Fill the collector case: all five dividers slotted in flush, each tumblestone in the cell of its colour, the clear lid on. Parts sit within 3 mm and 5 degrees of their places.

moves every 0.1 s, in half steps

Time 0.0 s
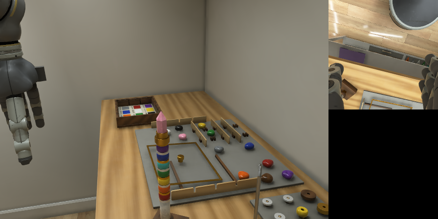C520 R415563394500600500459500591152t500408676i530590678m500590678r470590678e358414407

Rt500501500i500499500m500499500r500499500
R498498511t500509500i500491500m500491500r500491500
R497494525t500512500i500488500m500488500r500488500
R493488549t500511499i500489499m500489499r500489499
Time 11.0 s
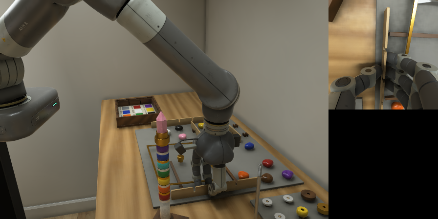C520 R523611409498599511481489598002t500487676i530512678m500512678r470512678e448481408

Rt500502499i500499499m500499499r500499499
Rt500509495i500496497m500496497r500496497
Rt500518490i500491495m500491495r500491495
Rt500523487i500488494m500488494r500488494
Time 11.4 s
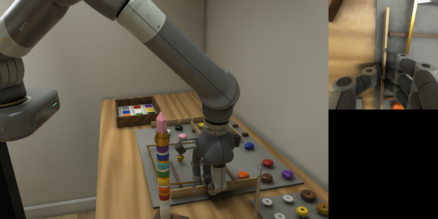C520 R523611409498599511481489598000t500488676i530511678m500511678r470511678e448481408

Rt500522488i500488495m500488495r500488495
hold
Rt500521489
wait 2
R500478500
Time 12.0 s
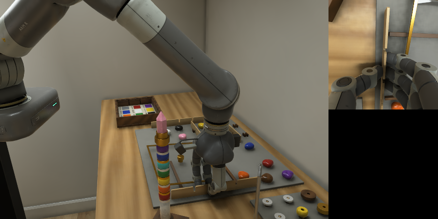C520 R523611409498599511481489598000t500489675i530510677m500510677r470510677e448481408

R499456504
R490444525500506500500
R479444551500514500500
R474456577500522500500
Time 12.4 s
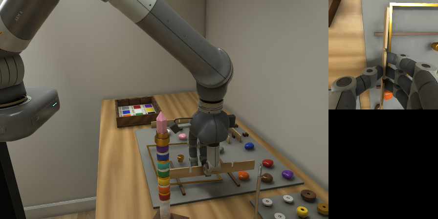C520 R521600415499599511487489598000t500489675i530510677m500510677r470510677e443472412

R468474592499526502500
R465488597501526503500
R465494600502526501500
R464496599500528500500
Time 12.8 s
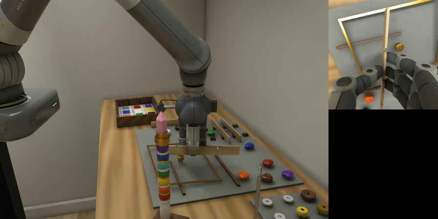C520 R513596439501599511510489599000t500489675i530510677m500510677r470510677e439463424

R464498599500528500500
R465498600502526501500
R466498598502526501500
R465498597500528500500
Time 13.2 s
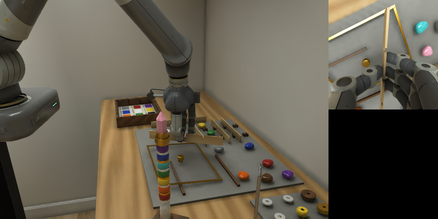C520 R505596461504599511531489594000t500489675i530510677m500510677r470510677e435457436

R464498599500528500500
R464498599502526501500
R465498600502526501500
R465496600500526500500
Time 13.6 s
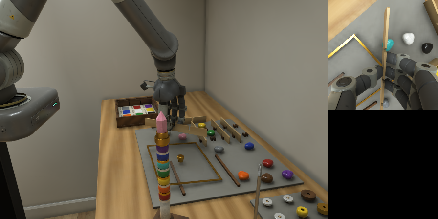C520 R497595484506599510550489586000t500489675i530510677m500510677r470510677e432454449

R464498599500528500500
R465498600500528500500
R466498598500526500500
R466498598500526500500
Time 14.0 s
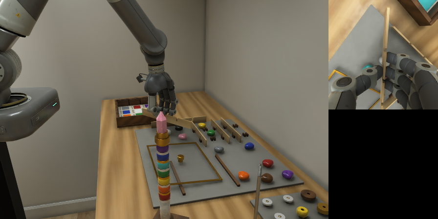C520 R489595506508599508567489574000t500489675i530510677m500510677r470510677e428453464

R464498599500528500500
R464498599500528500500
R464498599500526500500
R466498598501526498500
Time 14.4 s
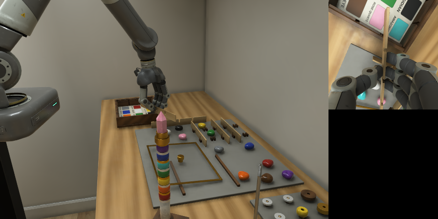C520 R482595528509599506581489558000t500489675i530510677m500510677r470510677e423455478

R466498598501528498500
R464498599500528500500
R465498600500526500500
R466498598501526498500
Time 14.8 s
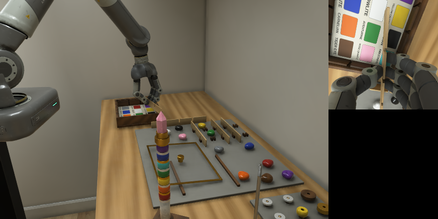C520 R474594550510599504591489539000t500489675i530510677m500510677r470510677e417459492

R466500598503528499500
R466506595502526501500
R469512588500524500500e474538562
R477518562501518498500
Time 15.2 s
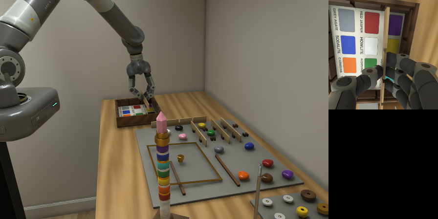C520 R467596571511599502597489521000t500489675i530510677m500510677r470510677e412466506

R485522536501508498500
R496514512
R501504503
hold
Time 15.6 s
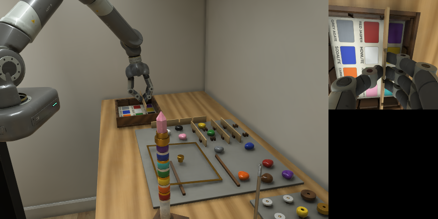C520 R466599574512599502598488519000t500489675i530510677m500510677r470510677e411470510

R499498497500502500500
hold
R500500500
hold
R499508494500498500500
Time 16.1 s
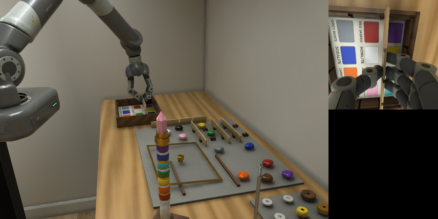C520 R466599574512599502598488518000t500489675i530510677m500510677r470510677e411470510

R498516492499496502500
R499520494
R498522499
R498522499
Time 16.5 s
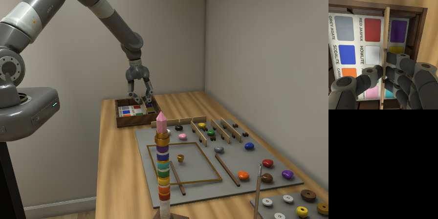C520 R465603573511599501597489519000t500489675i530510677m500510677r470510677e412471511

R500522500
R500522500
R500522500
R500520500
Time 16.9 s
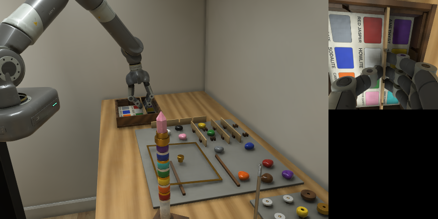C520 R465608573511599501598489519000t500489675i530510677m500510677r470510677e413474513

R500518500
R500512500
hold
hold
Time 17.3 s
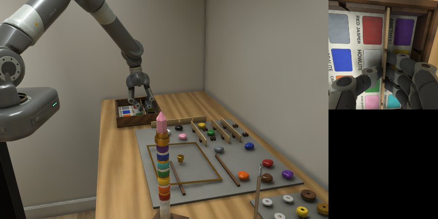C520 R465611573511599502597489519000t500488675i530511678m500511678r470511678e414475513

Rt500516492i500491496m500491496r500491496
Rt500505498i500497499m500497499r500497499
Rt500499500i500501500m500501500r500501500
Rt500498500i500502500m500502500r500502500
Rt500497500i500503500m500503500r500503500
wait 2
Rt500499500
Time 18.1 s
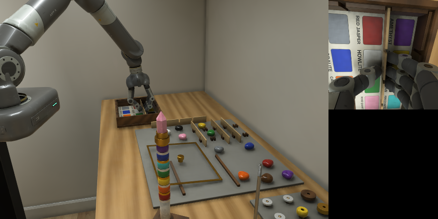C520 R465611573511599502597489519007t500484675i530514678m500514678r470514678e414475513

Rt500498500
Ri500501500m500501500r500501500
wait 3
R500478500
R501454498
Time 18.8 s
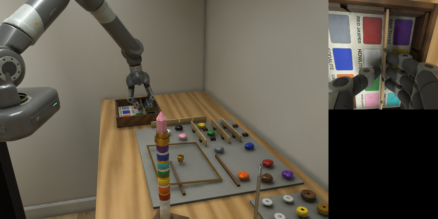C520 R466608573511599502597489520008t500483676i530515678m500515678r470515678e413474513

R506436487500490500500
R514432473500476500500
R525450457500460500500
R534476443500446500500
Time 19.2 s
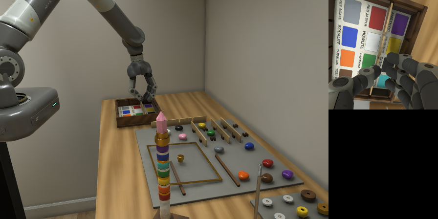C520 R469596567511599504592488537008t500483676i530515678m500515678r470515678e414465503

R539492437499440502500
R540496435499440502500
R537498436502440501500
R539498437502440501500
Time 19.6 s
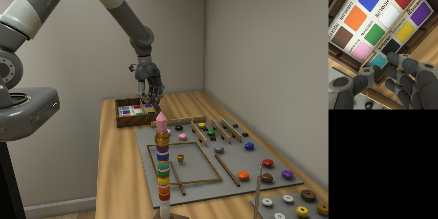C520 R478595551507599509561488578008t500483676i530515678m500515678r470515678e423461490

R540498435500440500500
R539498437500438500500
R539496437499438502500
R539498437499440502500
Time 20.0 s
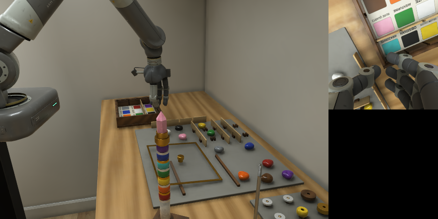C520 R487594537502599511518489598008t500483676i530515678m500515678r470515678e432461476

R536504440500442500500
R533510445500446500500
R524518461500462500500
R515526479500480500500
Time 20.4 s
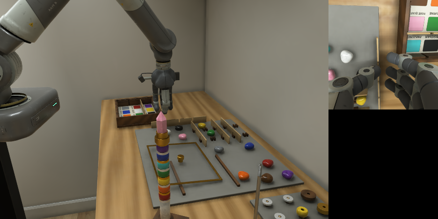C520 R493597526498599511484489598008t500483676i530515678m500515678r470515678e440464467

R505520493500492500500
R501506498500498500500
hold
hold
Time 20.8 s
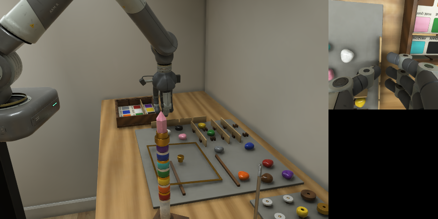C520 R493599526498599511482489598008t500483676i530515678m500515678r470515678e442465466

R519502504t500497500i500503500m500503500r500503500
R543508508
R564514510500498500500
R574520512
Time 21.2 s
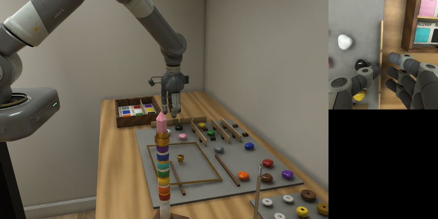C520 R504601528498599511481489598014t500481676i530518678m500518678r470518678e446471467

R564532510
R543544508500500500500
R521542505
R504532501
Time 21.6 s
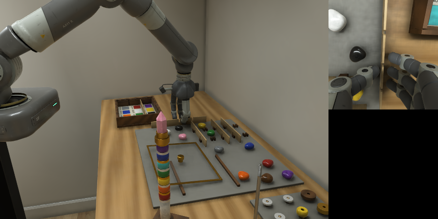C520 R512609529497599511481489598014t500480676i530518678m500518678r470518678e454482470

R498516499
R498506499
hold
hold
Rt500504500i500497500m500496500r500496500
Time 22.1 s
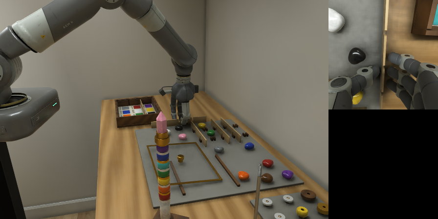C520 R512611529498599511481489598014t500480676i530518678m500518678r470518678e454483470

Ri500496500
Rt500504500i500496500m500496500r500496500
Rt500504500i500496500m500496500r500495500
Rt500504500i500496500m500496500
